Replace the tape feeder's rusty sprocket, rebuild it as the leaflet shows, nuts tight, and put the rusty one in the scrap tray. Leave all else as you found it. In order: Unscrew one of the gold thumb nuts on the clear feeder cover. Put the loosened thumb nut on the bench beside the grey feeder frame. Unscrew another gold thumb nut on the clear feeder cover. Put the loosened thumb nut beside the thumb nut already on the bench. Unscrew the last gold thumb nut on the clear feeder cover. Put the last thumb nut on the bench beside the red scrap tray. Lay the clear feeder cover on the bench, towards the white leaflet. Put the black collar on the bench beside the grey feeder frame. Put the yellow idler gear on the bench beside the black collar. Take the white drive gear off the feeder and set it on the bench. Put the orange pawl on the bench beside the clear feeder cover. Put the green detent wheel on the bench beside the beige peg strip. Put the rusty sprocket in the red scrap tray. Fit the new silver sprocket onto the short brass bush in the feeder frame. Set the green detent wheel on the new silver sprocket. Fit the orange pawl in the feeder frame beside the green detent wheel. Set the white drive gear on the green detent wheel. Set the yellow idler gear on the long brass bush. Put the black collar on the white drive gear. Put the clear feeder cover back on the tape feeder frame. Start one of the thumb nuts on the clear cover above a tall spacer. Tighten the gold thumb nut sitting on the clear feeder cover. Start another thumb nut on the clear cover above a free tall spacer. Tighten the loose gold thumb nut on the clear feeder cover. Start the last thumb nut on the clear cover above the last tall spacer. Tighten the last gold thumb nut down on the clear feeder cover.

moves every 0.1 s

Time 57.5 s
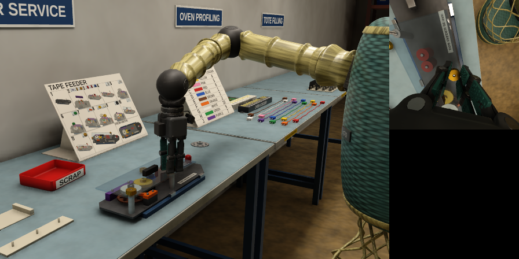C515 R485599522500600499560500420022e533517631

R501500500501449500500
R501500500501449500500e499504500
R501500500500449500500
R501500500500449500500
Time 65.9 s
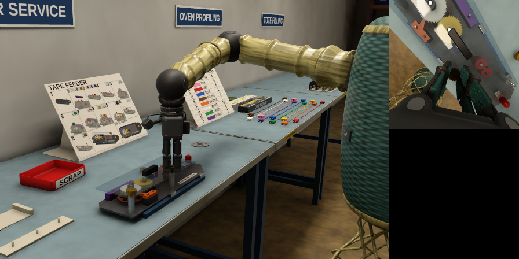C515 R485598522500600500478500598022e532521632

R501499500500453500500
R501499500500459500500
R501499500500472500500
R501499500500488500500
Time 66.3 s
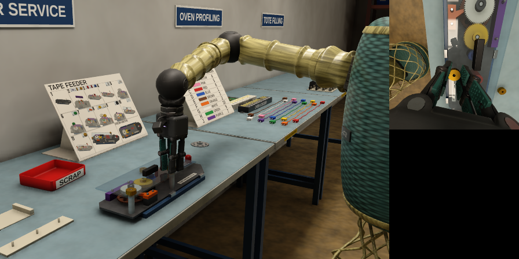C515 R485598522500600500427500569022e532522632

hold
hold
R501499500500517500514e500503500
R501499500500534500509
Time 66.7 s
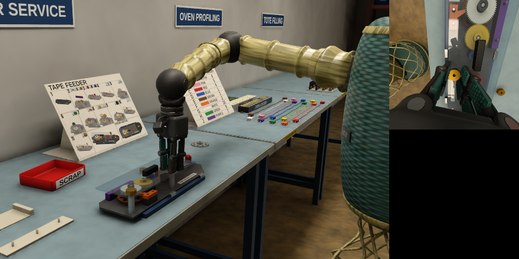C515 R485598522500600500432500573028e532522632

R500500500500544500500
R500500499500549500500e499497498
R500500499500551500500
R500500500500551500500e500500500
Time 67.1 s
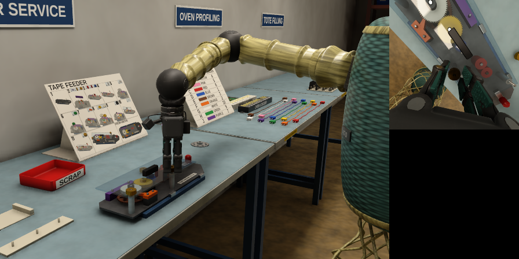C515 R485598522500600500497500600031e532521632

R500499500500551500500
R500500499500551500500
R500500499500551500500e499498498
R501500499500551500500
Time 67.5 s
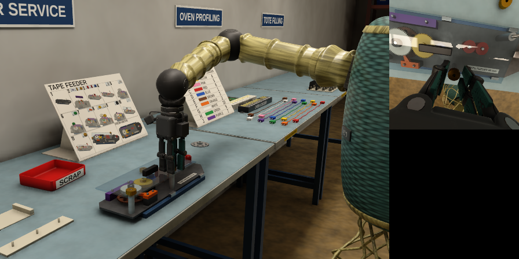C515 R485598522500600500568500573031e532520632

R500499500500551500500
R500499500500550500500e501499501
R500500500500550500500
R501500500500551500500
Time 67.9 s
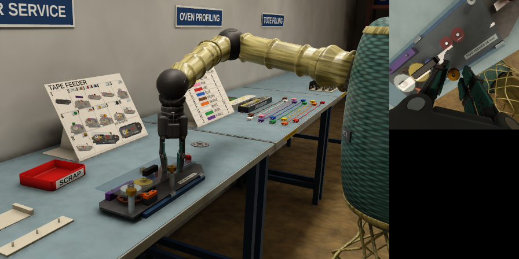C515 R485598522500600500600500505031e533519632

R500499499500551500500e500498500
R500500499500551500500
R500500500500551500500
R500499500500551500500e500497499
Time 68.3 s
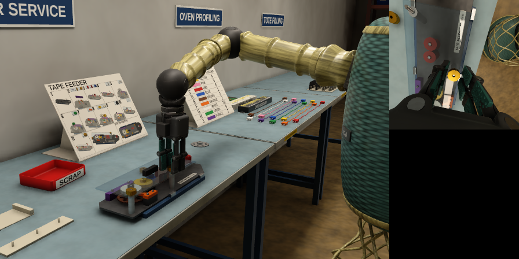C515 R485598522500600500574500433031e533518631

R500499499500550500500
R500500499500550500500
R500500499500551500500e499497498
R501500500500551500500
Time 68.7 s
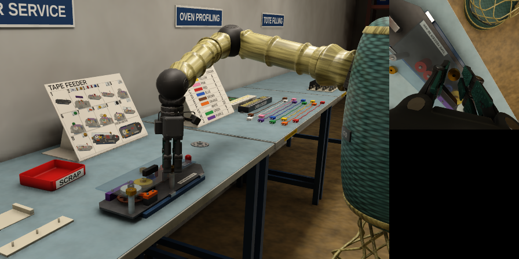C515 R485598522500600500506500400031e532516631

R500500500500551500500e500497499
R500500500501551500500
R500499500501551500500e499499499
R500499499500551500500
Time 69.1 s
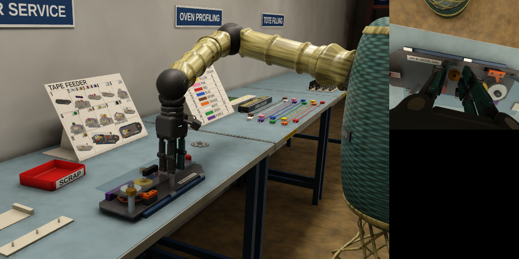C515 R485598522500600500434500424031e532515630

R501500500500550500500
R500500500500547500500
R500500499500542500500
R500500499500528500500e500500500
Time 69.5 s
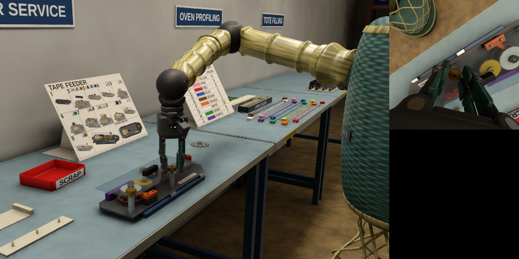C515 R485598522500600500401500485031e532513630

R500499500500511500500
hold
hold
R501500499500483500486
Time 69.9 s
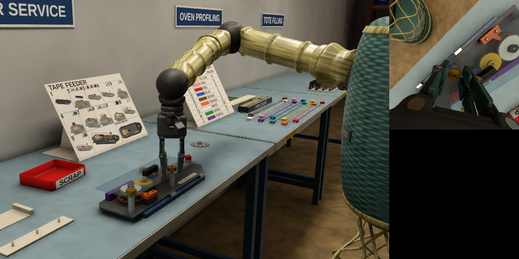C515 R485598522500600500400500495031e532513630

R500500499500466500500
R500500500500457500500e500504501
R501500499500452500500
R501500499500449500500e500505501
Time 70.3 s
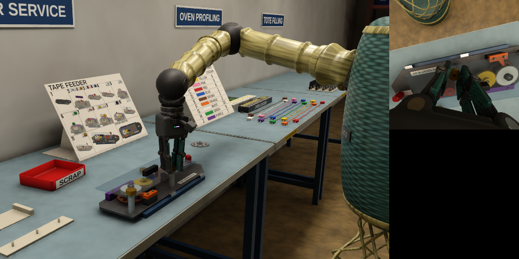C515 R484598522500600500421500439022e532514630

R501500499500448500492
R501500500500449500500
R501500500500449500500e500505501
R501500500500449500500
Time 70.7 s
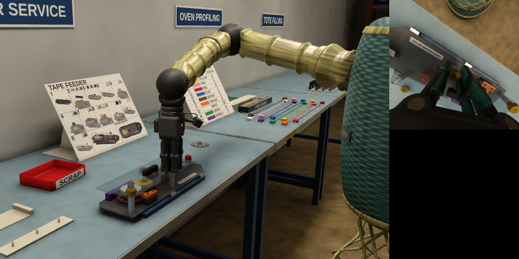C515 R484598522500600500487500401022e532516631

R501500500500449500500e500505501
R501500500500449500500
R501500500500449500500e501504502
R501500500500449500500
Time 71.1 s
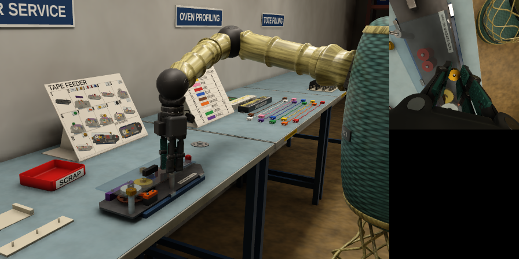C515 R484598522499600500560500420022e532517631

R501500500500449499500e500504501
R501500500500449500500
R501500500500449500500e501504502
R501500500500449499500
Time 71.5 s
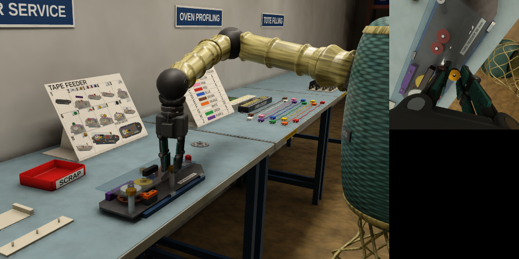C515 R484598522499600499599500485022e533519631

R501500500500449499500e500503501
R501500500500449500500
R501500500500449500500e499504499
R501500500501449500500
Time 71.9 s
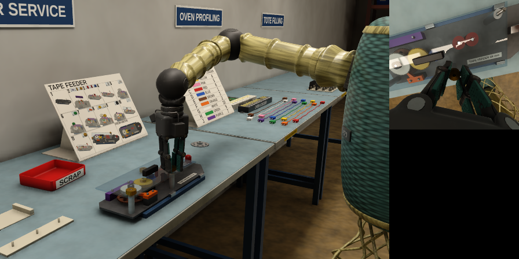C515 R485598522500600499581500559022e533520632

R501499500500449500500e500503500
R501499500500449500500
R501499500500449500500e499504499
R501499500500449500500
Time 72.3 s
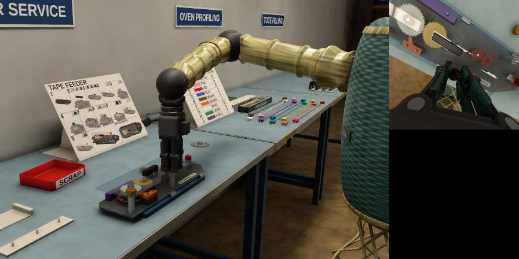C515 R485598522500600500516500599022e532521632

R501499500500450500500
R501499500500450500500e500502500
R501499500500453500500
R501499500500458500500e499505499
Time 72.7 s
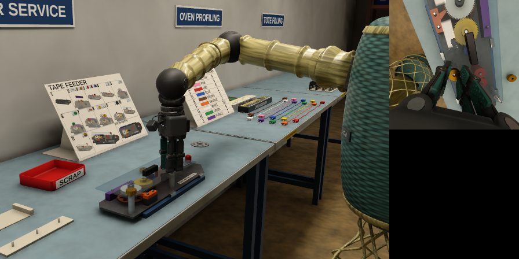C515 R485598522500600500445500583022e532522632

R501500500500472500500
R501500500500489500500
hold
hold
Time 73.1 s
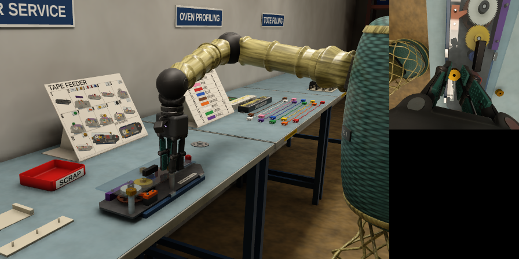C515 R485598522500600500426500567022e532523632

R501500500500517500514
R501500500500534500509
R500499500500544500500
R500499499500549500500e499499498
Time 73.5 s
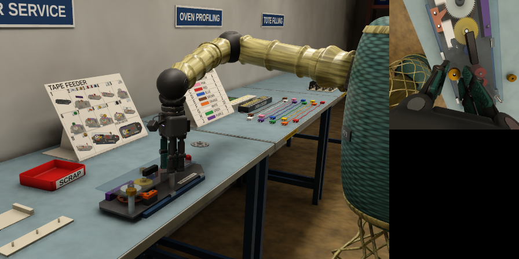C515 R485598522500600500460500592031e533521632

R500500499500550500500
R500500500500550500500
R500499500500551500500e499498498
R500499499500551500500
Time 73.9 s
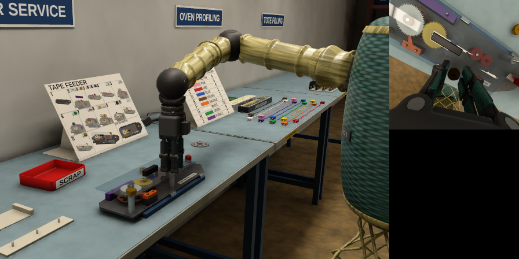C515 R485598522500600500535500594031e533521632

R500500499500551500500
R500500500500551500500e501499501
R500500500500551500500
R500500500500551500500
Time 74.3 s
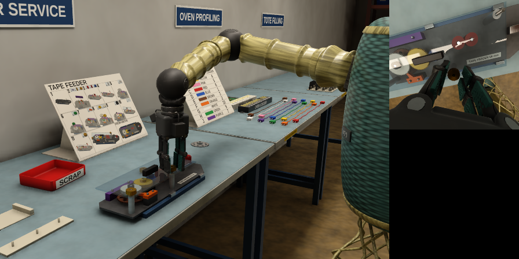C515 R485598522500600500591500542031e533520632

R500499499500551500500e500498500
R501499499500550500500
R501500500500550500500
R500500500500551500500e500499500
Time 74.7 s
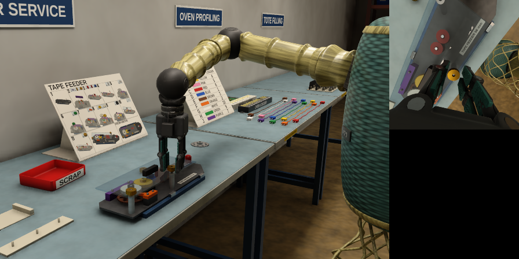C515 R485598522500600500594500467031e533518631

R500500499500551500500
R500500500500551500500
R500499500500551500500
R500499499500550500500e500497499
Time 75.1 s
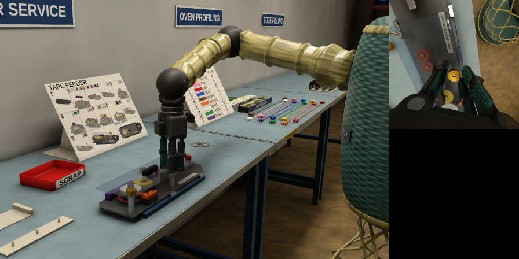C515 R485598522500600500543500410031e533517631

R500500499500550500500
R500500500500551500500e500498499
R500499500501551500500
R501500500501551500500e499496498
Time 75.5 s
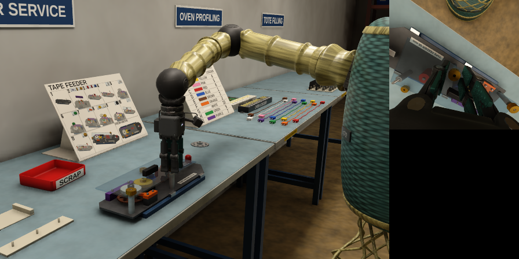C515 R485598522500600500468500405031e532515630

R500500499500551500500
R500500499500551500500e500498500
R500499500500550500500
R501500500500547500500
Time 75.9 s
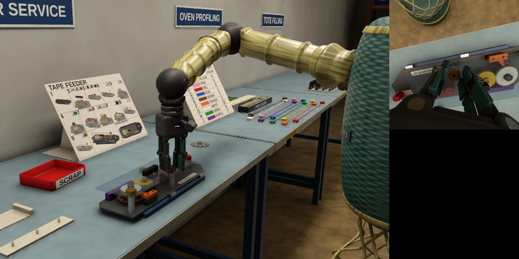C515 R485598522500600500411500454031e532514630

R501500499500542500500e500497499
R500500499500528500500
hold
hold
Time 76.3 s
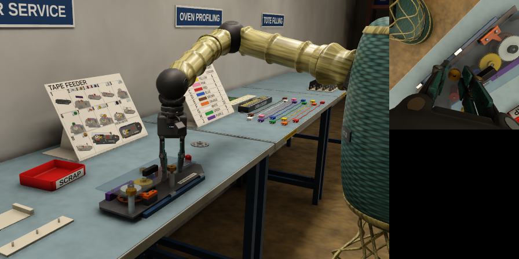C515 R485598522500600500400500495031e532513630

hold
R500499500500484500486
R500499500500467500500e500504501
R500500500500457500500
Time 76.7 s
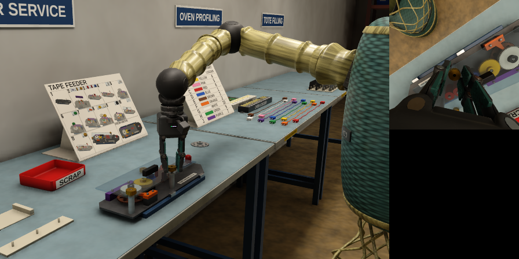C515 R484598522500600500404500471023e533513630

R501500499500451500500
R501500499500449500500e500504501
R501500499500449500492
R501500500500449500500e500505501
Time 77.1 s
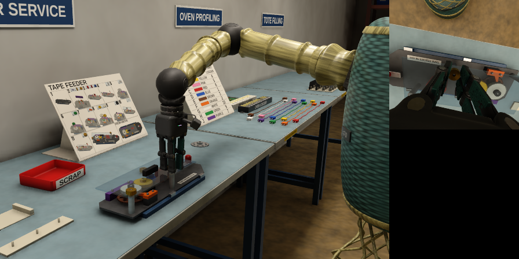C515 R484598522500600500450500413022e532515630

R501500500500449500500
R501500500500449500500e500505501
R501500500500449500500
R501500500500449500500
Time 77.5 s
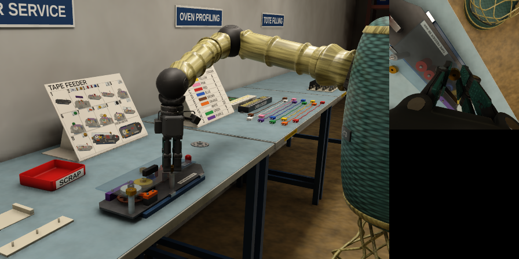C515 R484598522500600500526500403022e532516631

R501500500500449500500e500506501
R501500500500449500500
R501500500500449500500
R501500500500449500500e500503500
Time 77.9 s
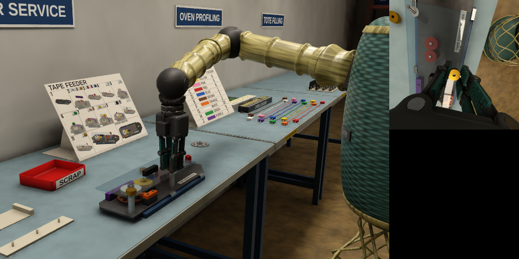C515 R484598522499600500586500449022e533518631

R501500500500450499500
R501500500500449499500e500505501
R501500500500449500500
R501500500500449500500
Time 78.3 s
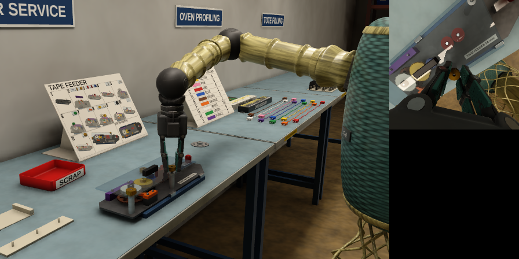C515 R485598522500600499597500524022e533519632

R501500500500449500500e499504499
R501500500500449500500
R501500500500450500500
R501500500501449500500e499504500
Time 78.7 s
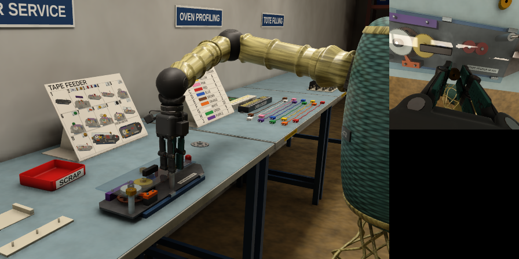C515 R485598522500600499553500585022e533520632

R501500500500449500500
R501500500500449500500
R500500500500449500500e500502500
R500500500500450500500
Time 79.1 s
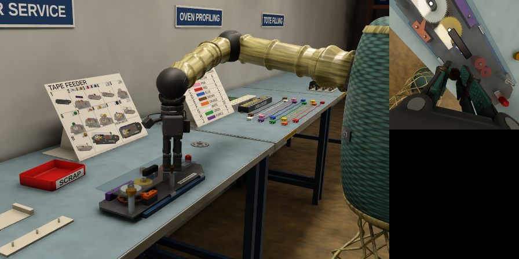C515 R485598522500600500478500598022e533521632

R500499500500453500500e499504499
R501498500500458500500
R501498500500473500500
R501499499501489500500
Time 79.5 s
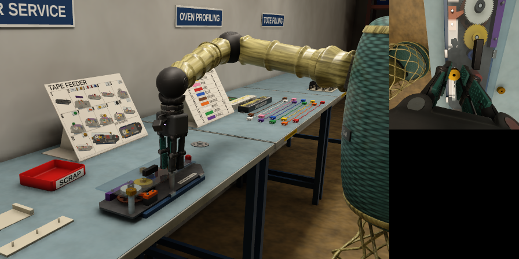C515 R485597522500600500427500569022e533522632

hold
R500499500
hold
R500495500
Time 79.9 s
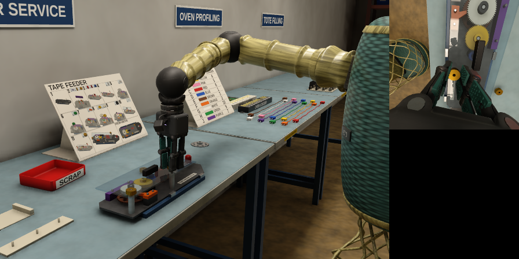C515 R485597522500600500426500567022e532522632

R500490499
R500484501500506500500
R499481505500514500500
R497486513500523500500e509496508
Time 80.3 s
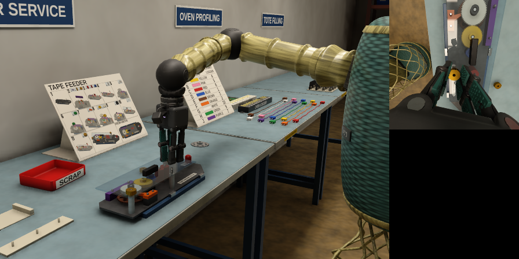C515 R484591523500600500433500574022e534518633

R495495521500531500500e513501513
R492500529500541500500e516502515
R490501536500549500500
R490502539500552500500
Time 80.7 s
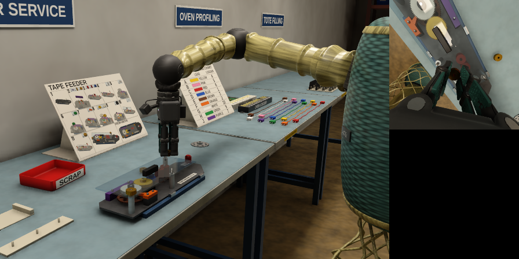C515 R481590535500600500487500599022e541519640

R490502539500552500500
R490502539501553500500e520502516
R490502539501553500500e519505515
R490501539501553500500
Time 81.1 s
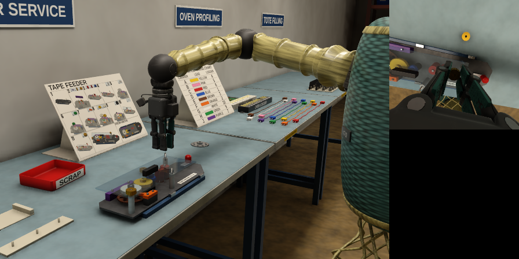C515 R475591553500600500562500578022e549520647

R490501539501553500500
R490502538501553500500
R490504538501553501500e518504512
R491510536501553501500e516508511
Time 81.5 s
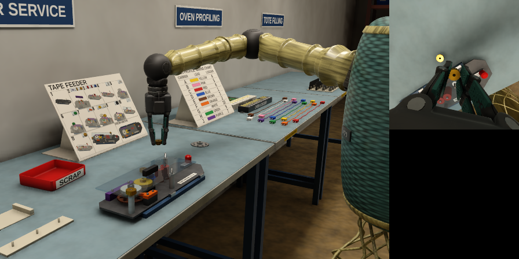C515 R470592570500600500600500508022e557520653

R492519532500553500500
R494528523500552500500
R497535512501548501500
R499537505501533501500
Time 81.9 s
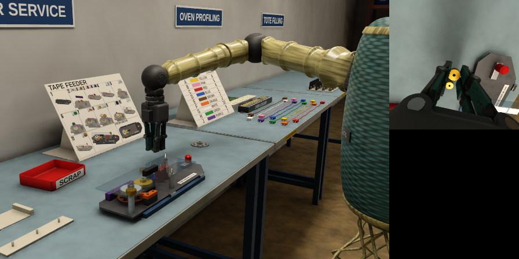C515 R467604580500600500577500436022e559524655

R500534501500513500504e496514499
R501526499
R501517499
R501507499500500501500
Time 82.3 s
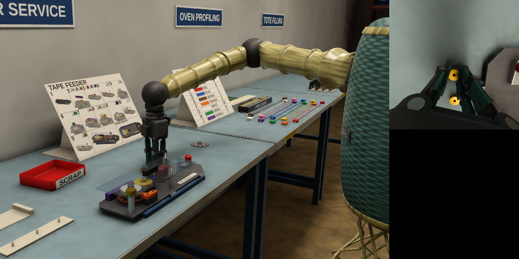C515 R466616581500600500569499427022e558528655

R501502499
hold
hold
R501500499500500500514
